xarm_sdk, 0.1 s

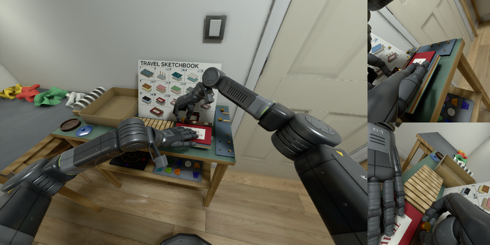R 603 42 878, 0 5 -100, 5 100 5, 15, tips 15 32 125, 23 62 126, 6 62 126, -10 40 66, -22 39 60. L 454 55 832, 9 -8 -99, -67 73 -12, 30, tips 56 -104 75, 27 -143 97, 4 -153 102, -18 -145 98, -40 -123 85. Base. Head 4 33. Camera 172 7 1257, 73 6 -68, 7 -100 -1
right.set_servo_cartesian([603.1, 42.0, 878.5, 177.0, -0.4, 177.2])
right.set_gripper_position(130)
right.move_thumb(14.8, 31.9, 124.7)
right.move_index(23.5, 61.6, 125.9)
right.move_middle(6.0, 61.6, 125.7)
right.move_ring(-9.9, 39.9, 66.2)
right.move_little(-21.6, 39.2, 59.6)
left.set_servo_cartesian([453.7, 55.1, 832.3, -173.0, 0.6, -137.4])
left.set_gripper_position(263)
left.move_thumb(55.9, -103.5, 74.9)
left.move_index(27.1, -143.2, 96.6)
left.move_middle(4.4, -153.2, 102.3)
left.move_ring(-18.0, -145.0, 97.6)
left.move_little(-39.7, -122.7, 85.0)
base.move(0.0, 0.0, 0.0)
head.move(3.9, 32.7)

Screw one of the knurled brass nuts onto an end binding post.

right.set_servo_cartesian([603.8, 42.1, 877.5, 177.0, -0.4, 177.1])
right.set_gripper_position(0)
right.move_thumb(14.8, 33.9, 124.7)
right.move_index(23.5, 59.6, 125.9)
right.move_middle(6.0, 60.6, 125.7)
right.move_ring(-10.0, 39.9, 66.4)
right.move_little(-21.4, 39.2, 59.7)
left.set_servo_cartesian([451.8, 57.9, 821.3, -177.0, 0.1, -137.3])
left.set_gripper_position(130)
left.move_thumb(56.0, -103.9, 75.2)
left.move_index(27.2, -143.2, 96.5)
left.move_middle(4.6, -131.0, 121.0)
left.move_ring(-17.9, -144.4, 98.2)
left.move_little(-40.0, -122.0, 85.6)
base.move(0.0, 0.1, 0.0)
